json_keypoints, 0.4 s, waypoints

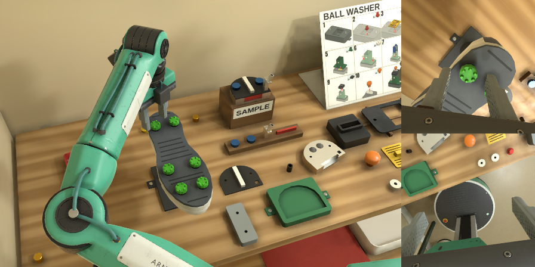R 486 -121 395, 0 0 -100, 0 -100 0, 110. L 598 445 223, 0 0 -100, 67 -75 0, 45. Base. Camera -136 428 934, 68 -9 -72, -13 -99 0
{"right": {"points": [486.4, -120.6, 514.9, 486.1, -55.8, 394.8, 486.1, -185.8, 395.0]}, "left": {"points": [598.4, 445.3, 342.9, 620.0, 420.7, 222.9, 576.5, 469.4, 222.9]}, "base": [0.0, 0.0, 0.000]}

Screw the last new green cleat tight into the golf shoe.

{"right": {"points": [486.2, -120.7, 514.9, 486.1, -55.7, 394.8, 486.1, -185.7, 394.9]}, "left": {"points": [576.3, 437.1, 404.1, 606.1, 403.5, 284.1, 546.6, 470.4, 284.1]}, "base": [0.0, 0.1, 0.000]}
